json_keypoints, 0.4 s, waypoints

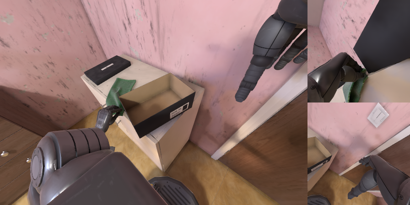R 364 52 344, 0 0 -100, 100 0 0, 96, tips 15 -12 123, 21 106 124, 4 106 125, -13 107 122, -28 104 102. L 227 477 23, 82 33 -47, -44 -18 -88, 0, tips 16 -37 126, 22 -52 126, 4 -49 126, -12 -47 122, -28 -49 109. Camera 128 58 484, 42 50 -76, 68 -72 -11
{"right": {"points": [363.9, 52.0, 463.7, 305.9, 51.8, 343.7, 421.9, 52.0, 343.7], "thumb": [14.9, -12.0, 123.1], "index": [21.1, 105.6, 124.2], "middle": [3.9, 106.3, 125.3], "ring": [-12.6, 106.7, 121.6], "little": [-28.2, 104.3, 102.2]}, "left": {"points": [128.2, 437.3, 79.1, 222.1, 474.9, 13.8, 230.9, 478.4, 31.4], "thumb": [16.0, -37.3, 126.2], "index": [21.9, -51.8, 126.0], "middle": [4.0, -48.8, 126.2], "ring": [-12.4, -46.7, 121.8], "little": [-28.0, -49.4, 109.2]}}

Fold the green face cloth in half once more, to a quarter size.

{"right": {"points": [364.1, 52.0, 463.6, 306.0, 52.0, 343.7, 422.0, 52.1, 343.6]}, "left": {"points": [123.9, 441.3, 75.7, 222.4, 475.1, 15.3, 230.7, 478.0, 33.8], "thumb": [15.2, -40.7, 124.2], "index": [20.9, -54.8, 126.0], "middle": [3.7, -53.2, 124.9], "ring": [-12.4, -53.7, 121.7], "little": [-28.5, -55.5, 109.2]}}
